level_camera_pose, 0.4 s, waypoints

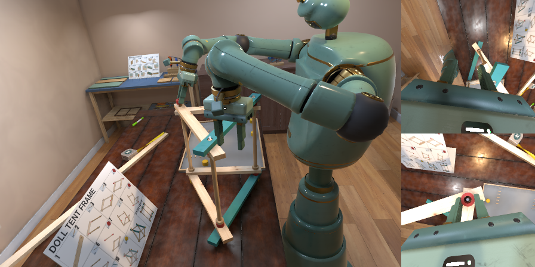R -130 388 1025, -36 93 -9, -23 0 97, 28. L 35 354 586, 0 100 0, -85 0 52, 48. Base. Camera 825, -6 48 88, 99 12 0
R467597506464593491477500597028 L509589396500600500415500552048 B500500500

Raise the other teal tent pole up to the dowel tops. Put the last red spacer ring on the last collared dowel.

R467599506464593491477500597000
